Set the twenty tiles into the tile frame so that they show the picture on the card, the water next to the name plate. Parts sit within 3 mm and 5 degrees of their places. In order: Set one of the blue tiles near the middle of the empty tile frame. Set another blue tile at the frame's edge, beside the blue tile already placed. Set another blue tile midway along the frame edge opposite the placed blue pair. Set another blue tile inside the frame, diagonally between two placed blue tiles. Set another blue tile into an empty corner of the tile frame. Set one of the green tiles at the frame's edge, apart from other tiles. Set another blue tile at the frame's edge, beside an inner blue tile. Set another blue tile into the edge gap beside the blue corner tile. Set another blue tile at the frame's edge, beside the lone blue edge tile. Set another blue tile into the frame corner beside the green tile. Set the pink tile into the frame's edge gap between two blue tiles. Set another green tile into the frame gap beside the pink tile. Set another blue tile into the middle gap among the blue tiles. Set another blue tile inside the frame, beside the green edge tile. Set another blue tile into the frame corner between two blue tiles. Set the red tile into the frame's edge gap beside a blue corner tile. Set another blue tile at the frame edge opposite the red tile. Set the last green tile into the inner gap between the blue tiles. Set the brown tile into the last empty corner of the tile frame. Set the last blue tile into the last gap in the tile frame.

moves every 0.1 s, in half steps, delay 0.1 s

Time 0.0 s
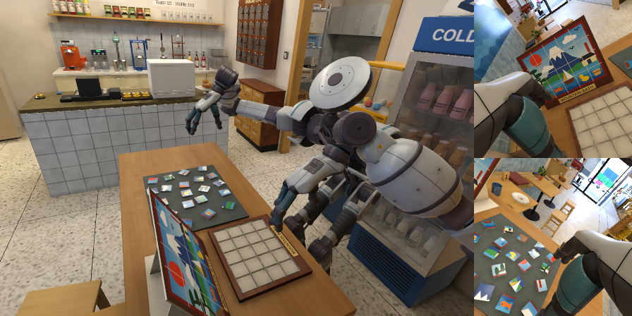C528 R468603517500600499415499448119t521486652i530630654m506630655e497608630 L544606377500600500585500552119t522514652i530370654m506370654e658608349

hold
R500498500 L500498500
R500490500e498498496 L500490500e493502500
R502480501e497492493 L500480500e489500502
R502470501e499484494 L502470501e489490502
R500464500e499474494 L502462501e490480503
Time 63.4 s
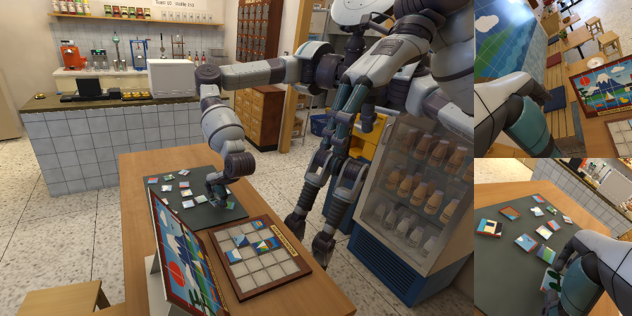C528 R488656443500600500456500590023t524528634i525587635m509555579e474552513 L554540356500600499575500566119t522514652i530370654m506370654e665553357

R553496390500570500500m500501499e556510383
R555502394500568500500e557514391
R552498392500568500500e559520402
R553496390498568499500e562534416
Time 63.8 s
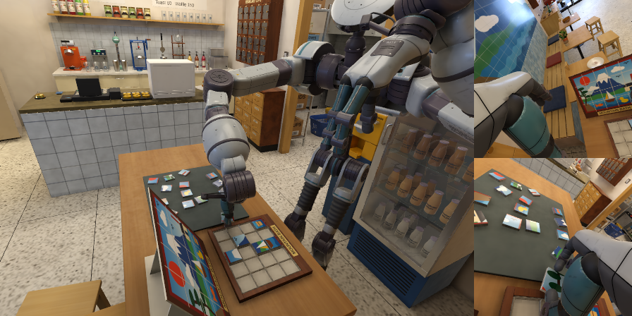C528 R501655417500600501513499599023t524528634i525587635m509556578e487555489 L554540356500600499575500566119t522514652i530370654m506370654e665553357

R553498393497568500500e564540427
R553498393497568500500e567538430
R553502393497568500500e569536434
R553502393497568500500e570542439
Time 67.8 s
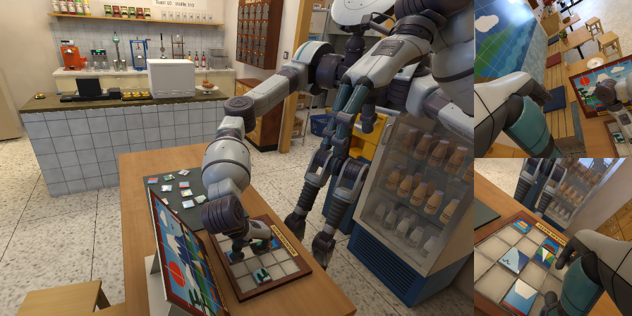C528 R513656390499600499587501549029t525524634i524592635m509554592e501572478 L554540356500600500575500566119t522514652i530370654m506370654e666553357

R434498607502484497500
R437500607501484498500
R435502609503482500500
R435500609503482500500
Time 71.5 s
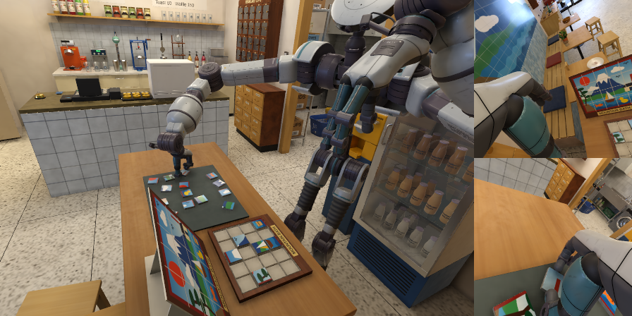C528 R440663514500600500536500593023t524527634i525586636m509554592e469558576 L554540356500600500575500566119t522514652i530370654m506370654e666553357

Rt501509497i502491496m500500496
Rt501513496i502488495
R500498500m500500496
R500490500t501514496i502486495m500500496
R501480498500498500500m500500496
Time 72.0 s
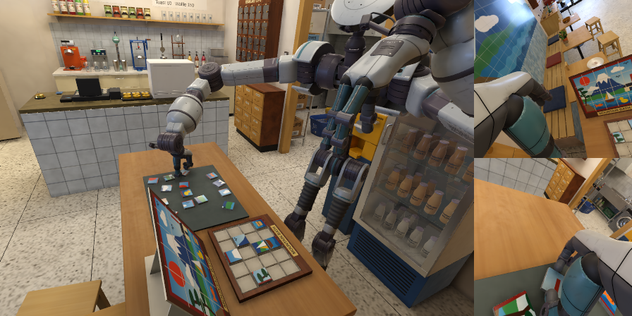C528 R440663514500600500536500593022t525528634i525586635m509554588e469557576 L554540356500600500575500566119t522514652i530370654m506370654e666553357

R507478490500492500500m500500496
R515482479500486500500
R526482460500474500500i502487495m500500496
R539480442500460500500
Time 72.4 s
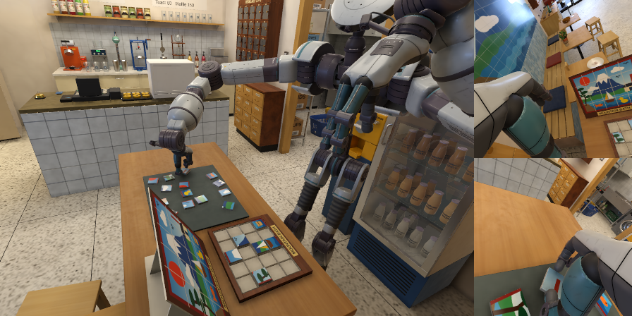C528 R442659511500600500529500596022t525528634i525586636m509554583e469556575 L554540356500600499575500566119t522514652i530370654m506370654e666553357

R551482421500446500500
R560490408500438500500m500501498e491492437
R563496405500434500500e491492430
R563496405500434500500e494494429
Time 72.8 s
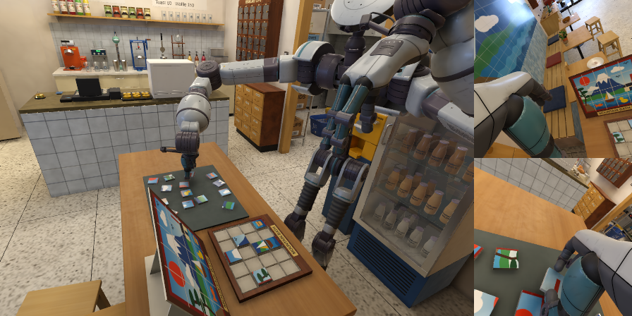C528 R454656493500600500488500599023t525528634i525586636m509555580e467554563 L554540356500600499575500566119t522514652i530370654m506370654e666553357

R563498405500434500500e498496427
R564498403498436499500e500494427
R564498406498436499500
R564498406500434500500
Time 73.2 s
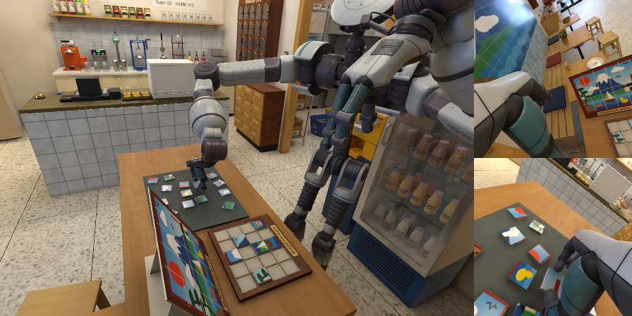C528 R467655472500600500442500582023t525528634i525586636m509555579e467553547 L554540356500600499575500566119t522514652i530370654m506370654e666553357

R564500403500434500500
R564498403498434499500
R563498405498434499500
R563498405498434499500e511482436
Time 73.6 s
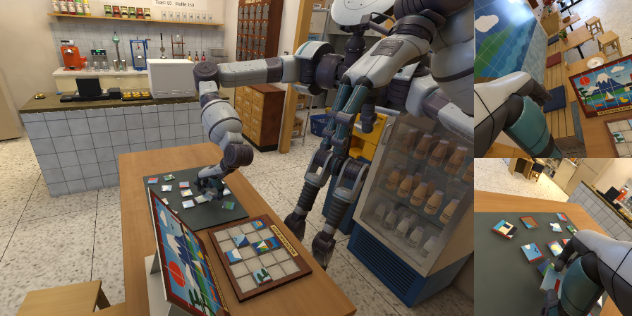C528 R481655452500600501410500544023t525528634i525586636m509555579e469551531 L554540356500600500575500566119t522514652i530370654m506370654e666553357

R563500405498434499500e512482438
R563500405496434499500e513484443
R560506408497438498500e515488447
R556512414498442499500
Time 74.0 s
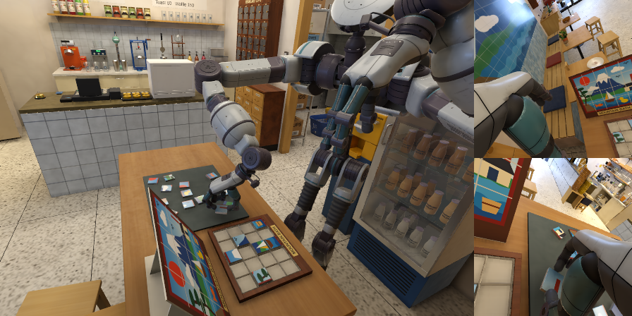C528 R495655431500600501400500496023t525528634i525586636m509555579e472548517 L554540356500600499575500566119t522514652i530370654m506370654e666553357

R545514429498450499500
R535516447497462498500
R521512466497476498500
R510508483497488498500
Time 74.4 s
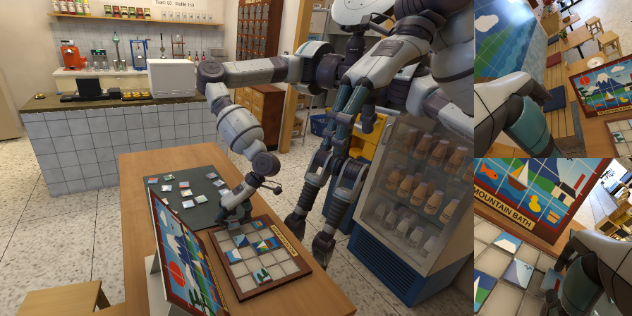C528 R504658416499600501408500462023t525528634i525586636m509555579e475548510 L554540356500600500575500566119t522514652i530370654m506370654e666553357

R502504494
R498500499
hold
hold
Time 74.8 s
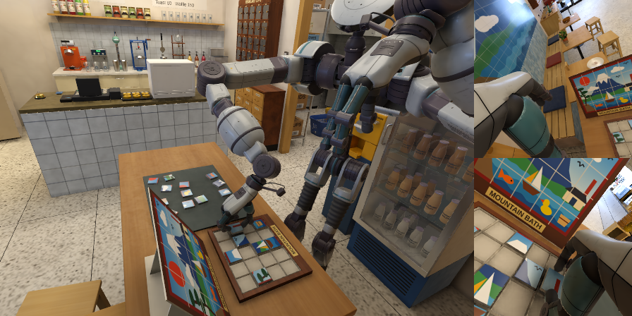C528 R505659415500600500408500460023t525528634i525586636m509555579e475548510 L554540356500600499575500566119t522514652i530370654m506370654e666553357

R500506500
R498510499
R497512500500498500500
R499510502
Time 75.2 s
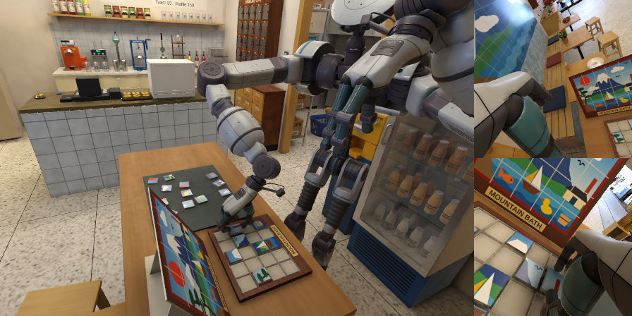C528 R504660415500600500408500460023t525528634i525586636m509555579e475549510 L554540356500600500575500566119t522514652i530370654m506370654e666553357

R502508501
R500508500
R500506500
R500504500t500511496i502490497m500501499
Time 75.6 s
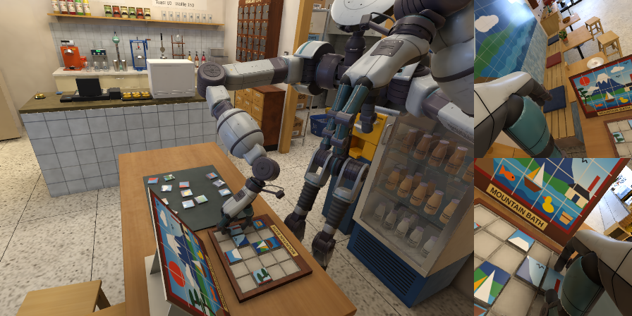C528 R504662415500600500409500460023t525528634i525586636m509555579e475550510 L554540356500600499575500566119t522514652i530370654m506370654e666553357

R500502500t500504499i501497499m500501500
R500502500t500499500i500501500m500499500
R500502500m500499501
Rt500498500i499501500
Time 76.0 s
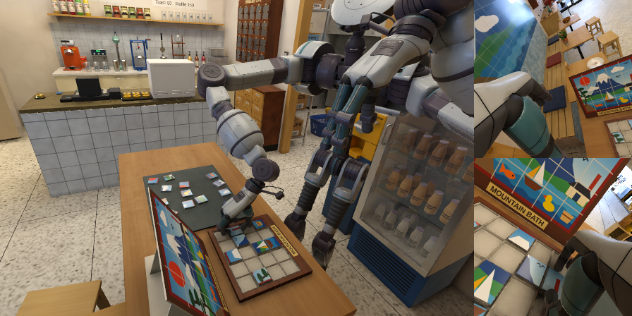C528 R505663415500600500409500460024t525527634i525587636m509555579e476550510 L554540356500600499575500566119t522514652i530370654m506370654e666553357

Rt500498500i499502500
Rt500496500i499503500
Ri499505500
Rt500498500m500499506
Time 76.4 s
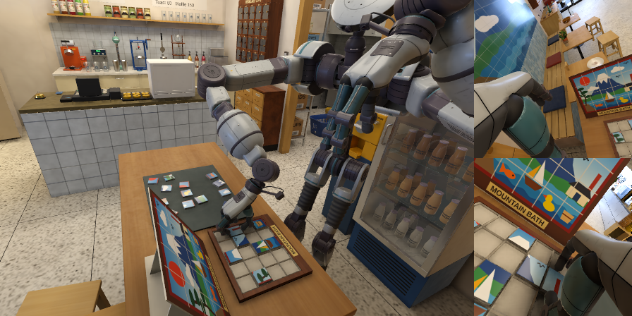C528 R505663415500600500409500460029t524523634i525590636m509555580e476550510 L554540356500600500575500566119t522514652i530370654m506370654e666553357

R500498500t500500499m500500507
R500490500t500501499m500500508
R499482502i500500499m500500507
R491480509m500500506
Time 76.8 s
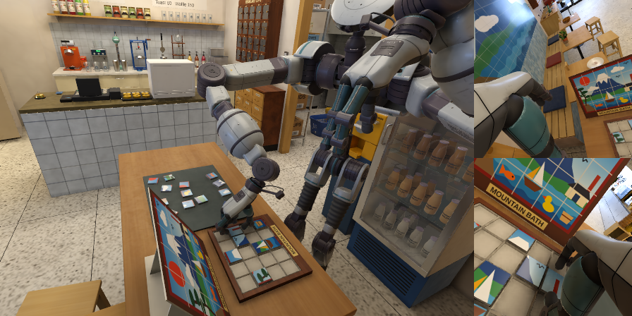C528 R504661415500600500409500459029t524524633i524592635m509554589e475549510 L554540356500600500575500566119t522514652i530370654m506370654e666553357

R482484519
R463482538
R445480557
R425482575e471468590
